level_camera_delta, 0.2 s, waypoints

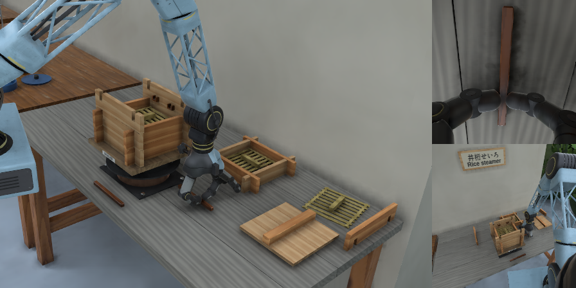R 9 827 1218, 3 100 2, 75 -4 66, 5, tips 0 -16 157, 30 118 163, 0 12 159, -30 117 163. Base. Camera 847, 3 46 89, 100 -6 0

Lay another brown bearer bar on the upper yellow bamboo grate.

R501453500500500500495t500502499i500492506m500496499r500492505 B500500500
